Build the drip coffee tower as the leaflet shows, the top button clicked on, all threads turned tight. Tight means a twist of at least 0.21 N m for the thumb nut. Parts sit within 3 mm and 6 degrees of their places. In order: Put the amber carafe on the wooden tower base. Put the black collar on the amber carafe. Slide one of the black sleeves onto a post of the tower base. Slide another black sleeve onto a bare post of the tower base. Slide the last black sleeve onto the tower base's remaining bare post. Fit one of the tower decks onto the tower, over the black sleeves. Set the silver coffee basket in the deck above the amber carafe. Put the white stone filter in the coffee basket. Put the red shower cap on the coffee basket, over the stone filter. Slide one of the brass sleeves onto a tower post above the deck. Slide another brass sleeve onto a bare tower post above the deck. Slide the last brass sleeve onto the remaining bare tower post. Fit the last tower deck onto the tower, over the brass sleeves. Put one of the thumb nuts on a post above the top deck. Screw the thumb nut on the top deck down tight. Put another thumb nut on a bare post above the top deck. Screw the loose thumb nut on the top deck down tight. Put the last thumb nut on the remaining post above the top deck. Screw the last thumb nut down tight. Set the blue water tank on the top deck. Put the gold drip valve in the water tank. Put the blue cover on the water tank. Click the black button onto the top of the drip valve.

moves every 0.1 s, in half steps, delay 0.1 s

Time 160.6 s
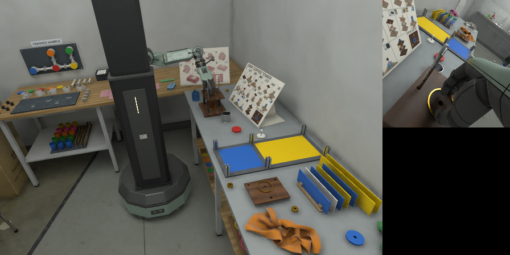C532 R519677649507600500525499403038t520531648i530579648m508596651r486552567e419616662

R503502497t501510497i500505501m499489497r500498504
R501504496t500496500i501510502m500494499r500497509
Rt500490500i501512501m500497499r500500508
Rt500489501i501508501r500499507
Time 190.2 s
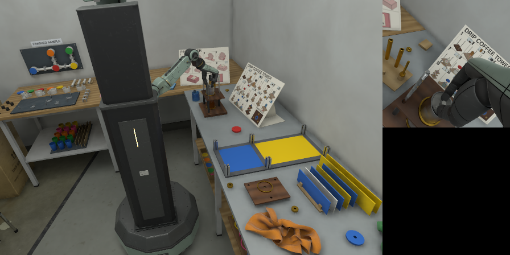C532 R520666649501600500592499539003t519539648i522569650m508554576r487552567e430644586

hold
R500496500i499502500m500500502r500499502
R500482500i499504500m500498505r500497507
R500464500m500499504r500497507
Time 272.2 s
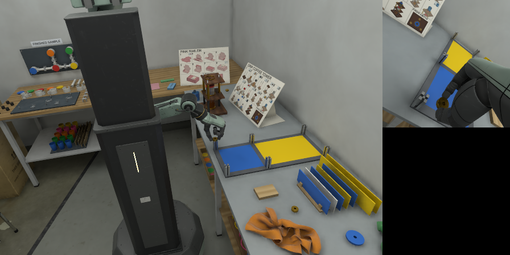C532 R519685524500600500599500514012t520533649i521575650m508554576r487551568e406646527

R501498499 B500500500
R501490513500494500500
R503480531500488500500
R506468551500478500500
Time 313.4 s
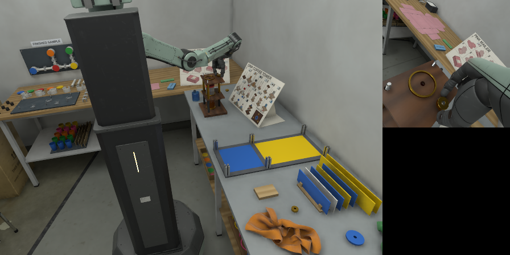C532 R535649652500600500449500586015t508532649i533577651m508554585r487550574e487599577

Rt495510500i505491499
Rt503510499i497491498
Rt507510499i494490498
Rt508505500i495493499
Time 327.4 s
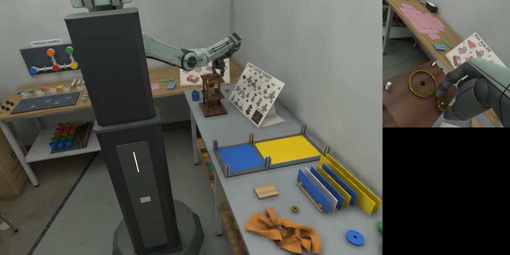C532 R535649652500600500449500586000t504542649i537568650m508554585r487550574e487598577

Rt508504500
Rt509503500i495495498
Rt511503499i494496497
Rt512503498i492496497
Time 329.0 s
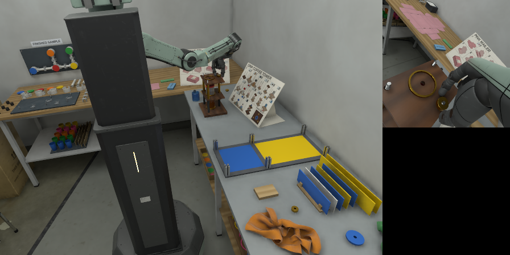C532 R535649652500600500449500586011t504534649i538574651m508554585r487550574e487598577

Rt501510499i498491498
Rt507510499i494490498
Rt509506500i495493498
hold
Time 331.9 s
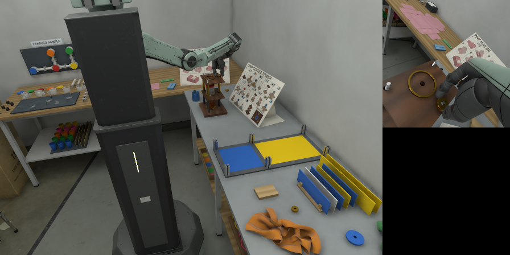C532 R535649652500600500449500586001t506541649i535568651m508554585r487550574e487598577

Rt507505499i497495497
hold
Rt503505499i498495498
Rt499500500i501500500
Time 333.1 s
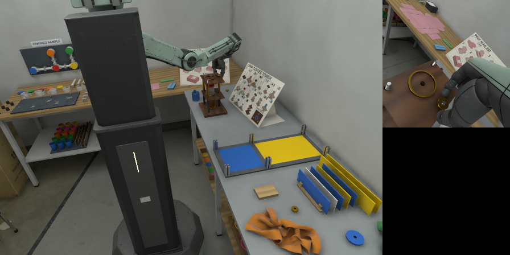C532 R535649652500600500449500586016t512531649i529578650m508554585r487550574e487598577

Rt508499500r500499505
hold
Rt502507500i499496500
Ri500494500
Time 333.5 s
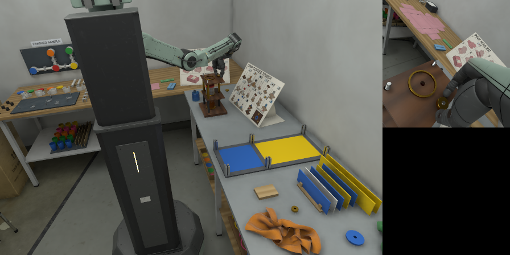C532 R535649652500600500449500586018t519531649i521582650m508553589r487549579e487598577

Ri500494500
Rt500500499i500494500
Rt500503499i500497499
Rt501508498i501494498m500500499r500500499
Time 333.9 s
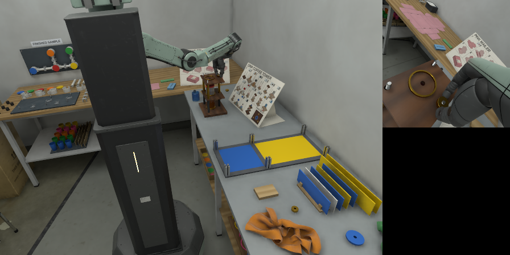C532 R535649652500600500449500586012t519534649i521576651m508553589r487549579e487598577

Rt501512498i501493498m500500496r500500496
Ri501493498
Rt501510498m500500496r500500496
Rm500500496r500500497
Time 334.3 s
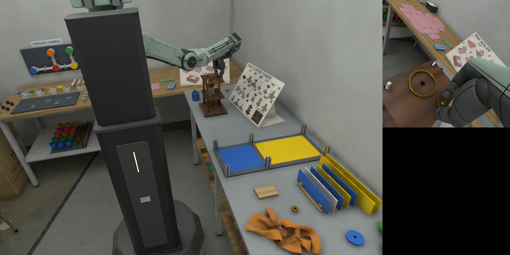C532 R535649652500600500449500586010t519536649i521576650m508553586r487549576e487598577

Ri501492498m500500496r500500497
Rm500500496r500501497
hold
Rm500500496r500501497
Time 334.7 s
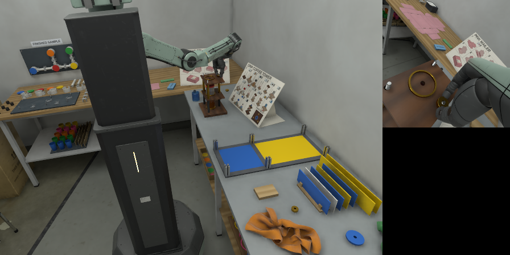C532 R535649652500600500449500586010t519535649i521576650m508553581r487549572e487598577

hold
Rm500500497r500501497
Rm500501497
hold
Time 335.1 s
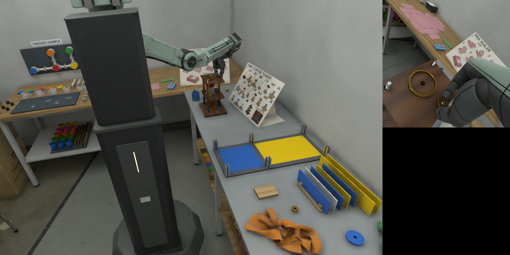C532 R535649652500600500449500586010t519535649i521576650m508553577r487550569e487598577

Rr500501499
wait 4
Rt501503499i501497499m500500501r500500501
Rt500496500i500504500m500500503r500499502
Rt498496500i502505500r500499503
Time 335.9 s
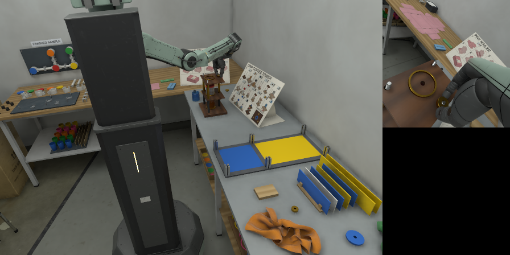C532 R535649652500600500449500586012t519534649i521576650m508554577r487551568e487598577

Rt492498500i507503500m500500503r500499503
Rt486503500i513497500m500500503r500500503
Rt484508500i515492500
Rt489509500i510491500m500500502r500500502
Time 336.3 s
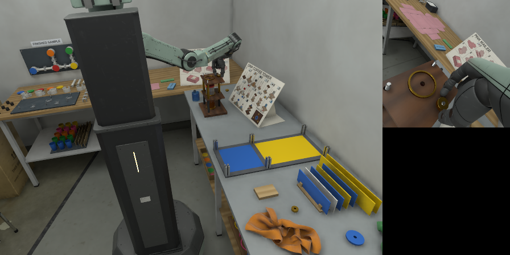C532 R535649652500600500449500586012t506534650i534576650m508554580r487551572e487598577

Rt498509499i503492499
Rt505510499i496491498m500500502
Rt508510500i494491498r500500501
Rt508505501i495494499
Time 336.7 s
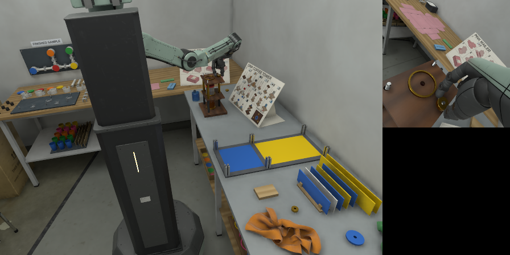C532 R535649652500600500449500586000t503543649i536568650m508554582r487550573e487598577

Rt508504500i496495499
Rt509504499i495496498
Rt511504499i495496498
Rt512504498i494496497
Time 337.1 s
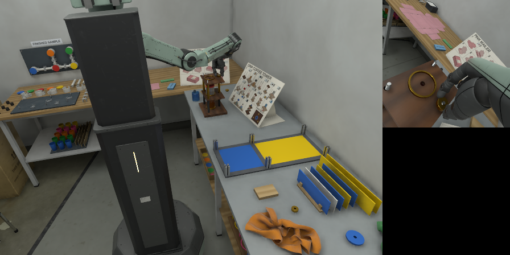C532 R535649652500600500449500586003t506540649i532571651m508554583r487551574e487598577

Rt512505498i493495497r500500501
Rt512506498i493495497
Rt512508498i494494498m500500501
hold
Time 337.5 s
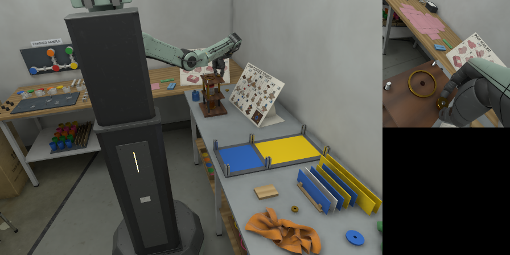C532 R535650652500600500449500586011t514535649i523575650m508554583r487551575e487598577

Rt505500500i497502500
Rt503497500i499504500
Rt501496500i500504500
Rt496498500i505502500
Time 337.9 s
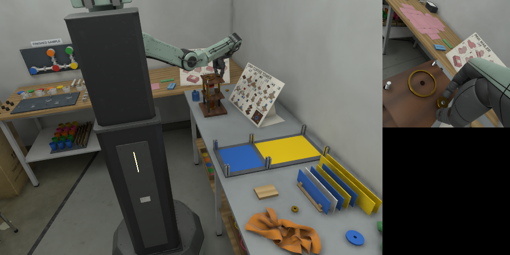C532 R535649652500600500449500586016t519532650i521579650m508554584r487551575e487598577

Rt489502500i511499500
Rt484507500i515494500
Rt486509500i513492500
Rt494509499i506492499
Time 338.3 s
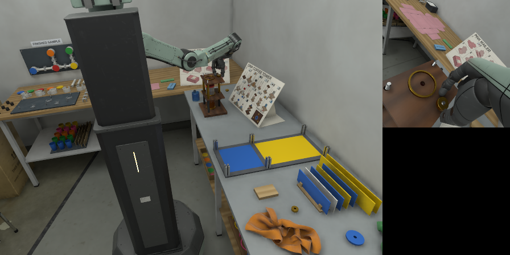C532 R535649652500600500449500586009t503536650i537574650m508554584r487551575e487598577

R499500499t503510499i498491498
Rt508510499i494490498
Rt509506500i495493499
Rt509505500
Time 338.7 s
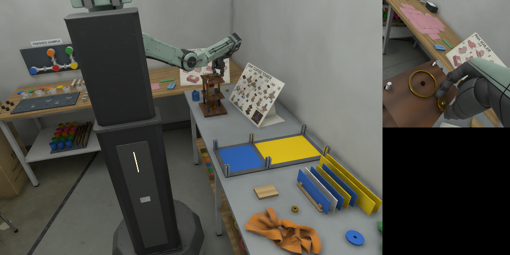C532 R535649652500600500449500586000t503542649i535569650m508554584r487551575e487599577

Rt509505500i495495498
Rt510504500i494495498
Rt512504499i494496497
Rt513505498i493495497
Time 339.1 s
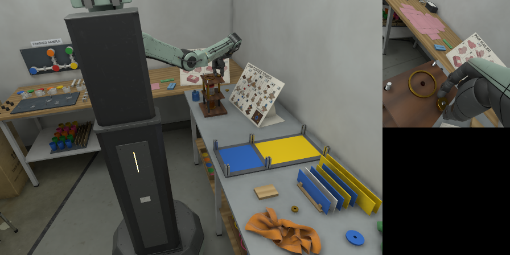C532 R535649652500600500449500586005t506539649i531572651m508554584r487551575e487599577

Rt513506498i493494497
Rt513507498i494493497
Rt511508498i496492498
Rt506500500i497500500
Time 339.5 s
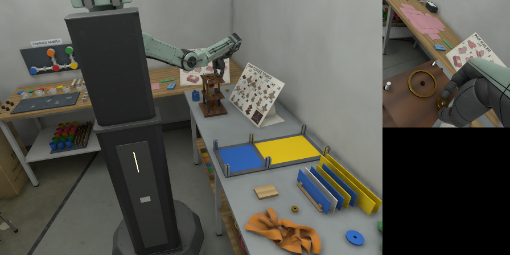C532 R535650652500600500449500586011t516535649i522575650m508554584r487551575e487599577

Rt503498500i498503500
Rt502496500i500504500
Rt499497500i503503500
Rt492500500i509500500
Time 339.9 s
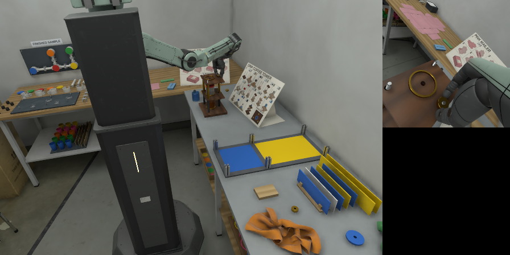C532 R535649652500600500449500586016t518531649i522579651m508554584r487551575e487599577

Rt486505500i514496500
Rt484509500i514492500
Rt490509499i508492499
Rt499509500i501491499
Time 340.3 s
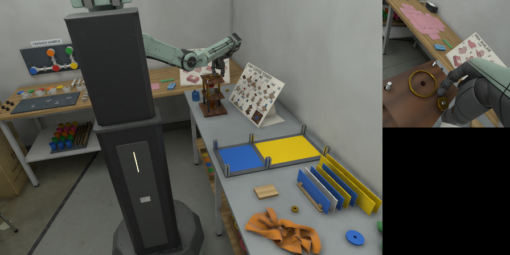C532 R535650652500600500449500586006t501538649i538572650m508554584r487551575e487599577

Rt507510500i496491498
Rt508509500i494491498
Rt509506500i496495499
Rt509504499i496495498
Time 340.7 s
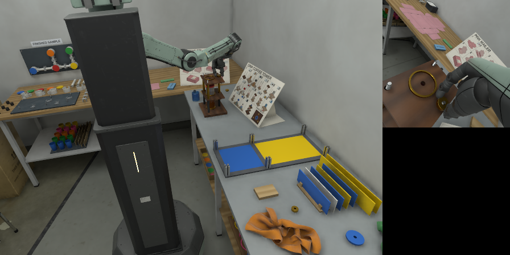C532 R535649652500600500449500586000t504542650i535569650m508554584r487551575e487599577

Rt509504499i495495498
Rt510504499i494496498
Rt511505499i493496498
Rt512506498i493495497
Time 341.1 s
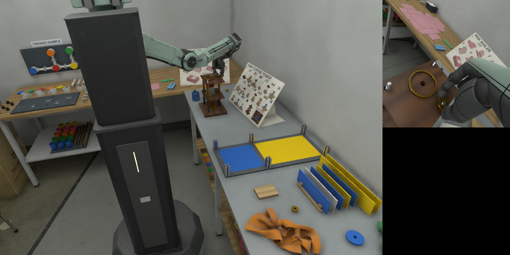C532 R535650652500600500449500586006t509538650i530572651m508554584r487551575e487599577

R500500500t512507498i494494497
Rt511508498i495493498
Ri497493498
Rt503499500i497502500
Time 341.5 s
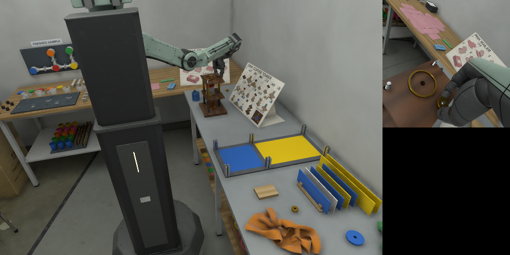C532 R535650652500600500449500586011t518535650i522575650m508554584r487551575e487598577

Rt502496500i499505500
Rt500496500i501505500
Rt494499499i506503500
Rt487503500i512498500
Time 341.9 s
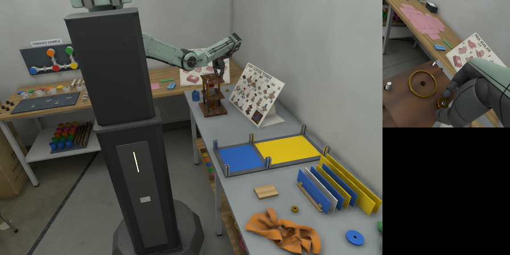C532 R535650652500600500449500586017t517531650i523580650m508554584r487551575e487599577

Rt484508500i515493500
Rt488509500i511491500
Rt496509499i504491499
Rt504510499i497491498
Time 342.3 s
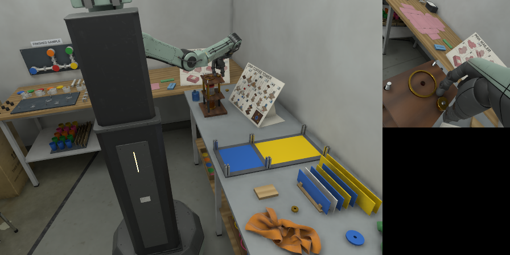C532 R535650652500600500449500586004t501540650i538571650m508554584r487551575e487599577

Rt508510499i494491497
Rt508505500i495494499
Rt508504500i496495499
Rt509504500i496495498
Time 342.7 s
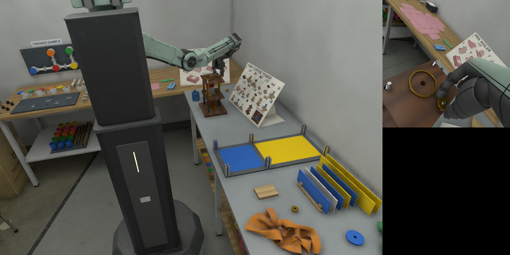C532 R535650652500600500449500586000t504542649i534569651m508554584r487551575e487599577

Rt510504499i495496497
Rt511504499i494496498
Rt512505499i493496498
Rt513506498i493495498
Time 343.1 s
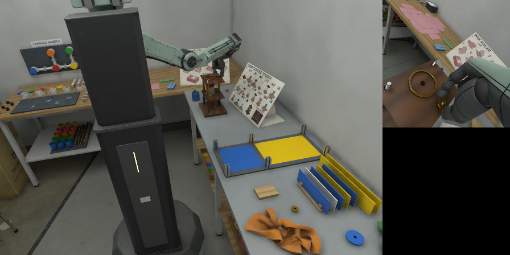C532 R535650652500600500449500586007t509537649i529573650m508554584r487551575e487599577

Rt512508498i494494498
Rt511509498i496493498
Rt506500500i497502500
Rt504497500i499504500
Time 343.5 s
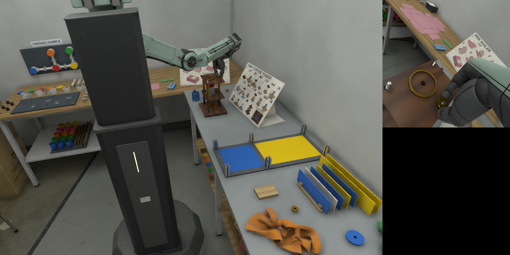C532 R535650652500600500449500586011t517535650i522575651m508554584r487551575e487598577

Rt502496499i500505499
Rt496498499i503503499
Rt489501500i509500500
Rt484506500i514495500
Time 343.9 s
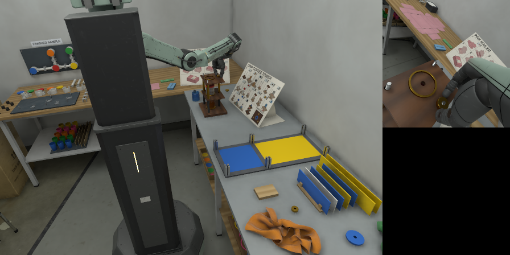C532 R535650652500600500449500586016t514532649i525579650m508554584r487551575e487599577

Rt486509500i514492500
Rt493509500i508492500
Rt501509500i500491499
Rt507510499i495490498
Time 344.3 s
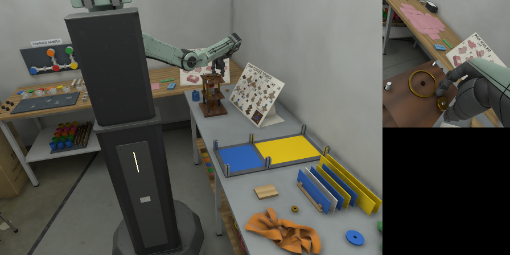C532 R535650652500600500449500586002t502541649i538570650m508554584r487551575e487599577

Rt508509499i494491498
Rt508505500i495495499
Rt508504500
Rt510503500i495496498
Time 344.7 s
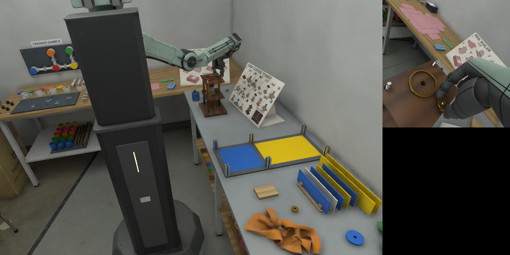C532 R535650652500600500449500586000t504542649i534569650m508554584r487551575e487599577

Rt511504499i494496498
Rt512504498i493497497
Rt513505498i493496497
Rt513507498i494495497
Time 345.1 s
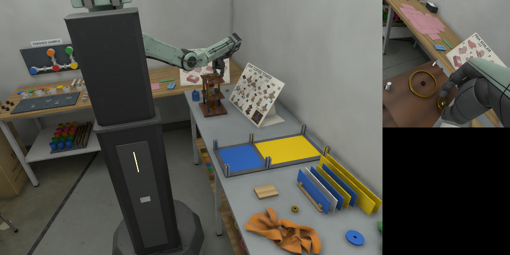C532 R535650652500600500448500586007t510537649i527573650m508554584r487551575e487599577

Rt512508498i495494498
hold
Rt506498500i498503500
Rt504495500i499505500
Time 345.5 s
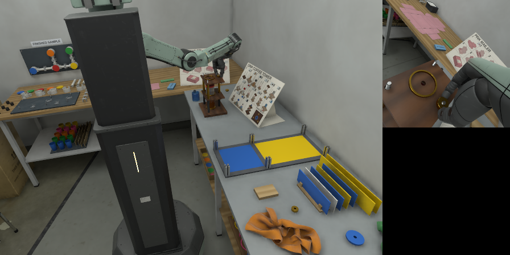C532 R535650652500600500448500586011t516535649i522575650m508554584r487551575e487598577

Rt501496500i501505500
Rt494499500i507502500
Rt487504500i513497500
Rt484508500i515492500
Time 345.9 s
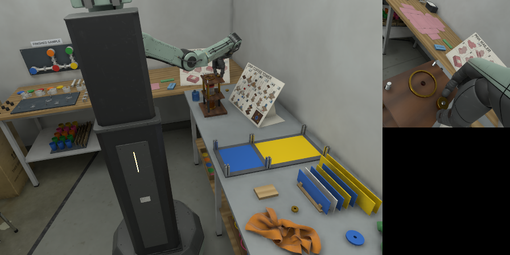C532 R535650652500600500449500586015t512532649i529579650m508554584r487551575e487599577

Rt489509500i510491500
Rt497509500i502491500
Rt505510500i496491499
Rt508510499i494491497
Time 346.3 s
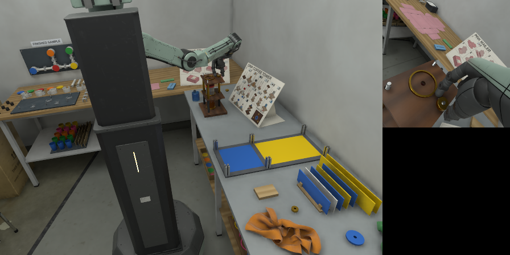C532 R535650652500600500449500586000t503542650i537568650m508554584r487551575e487599577

Rt509506500i496494498
Rt509504500i496495498
Ri495496498
Rt511503499i494496498
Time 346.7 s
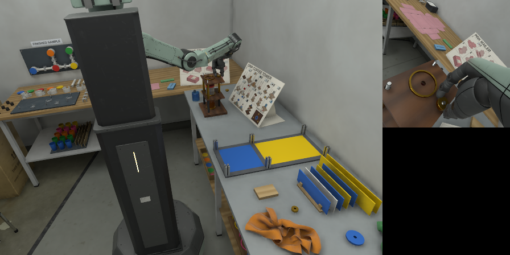C532 R535650652500600500448500586001t504542649i534569650m508554584r487551575e487599577

Rt512503499i493496498
Rt514504499i493496498
Rt514505499i493495498
Rt514507498i494494497
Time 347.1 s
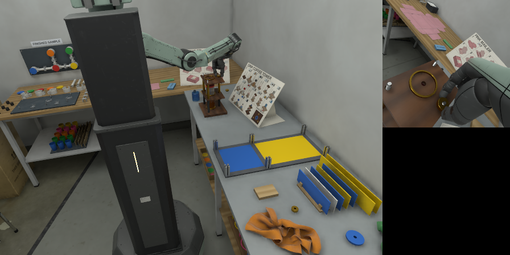C532 R535650652500600500448500586008t509537649i526573651m508554584r487551575e487598577

hold
Rt508498500i497502500
R496498496t507495500i499505500
Rt505494500i500506500
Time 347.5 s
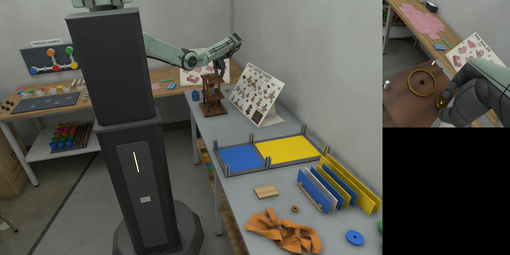C532 R536650652500600500448500586013t516533649i521577650m508554584r487551575e487598577

Rt498498500i505503500
Rt489502500i511499500
Rt484507500i515494500
Rt486509500i513492500
